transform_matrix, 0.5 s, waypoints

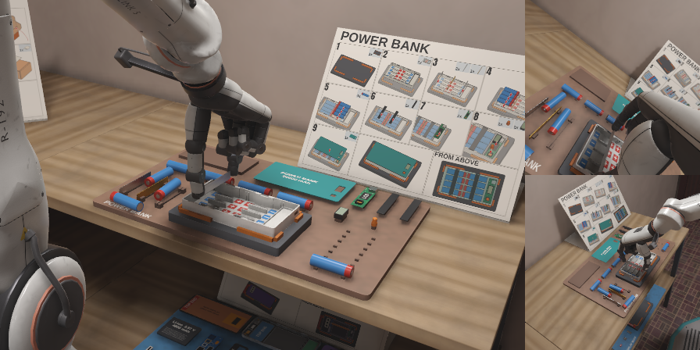R 557 5 85, -3 1 -100, 99 -16 -3, 57, tips 21 12 177, 21 117 178, 9 63 94, -14 59 84, -31 58 76. Camera -298 -365 527, 86 29 -43, 34 -94 4
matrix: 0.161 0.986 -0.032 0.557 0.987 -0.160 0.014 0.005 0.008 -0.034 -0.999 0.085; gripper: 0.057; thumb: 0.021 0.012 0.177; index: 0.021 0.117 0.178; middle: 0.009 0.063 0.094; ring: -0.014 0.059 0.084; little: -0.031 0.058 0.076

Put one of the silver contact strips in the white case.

matrix: 0.161 0.985 -0.069 0.542 0.987 -0.161 0.007 -0.090 -0.004 -0.069 -0.998 0.081; gripper: 0.042; thumb: 0.021 0.017 0.177; index: 0.021 0.111 0.178; middle: 0.009 0.062 0.094; ring: -0.014 0.059 0.085; little: -0.030 0.057 0.077
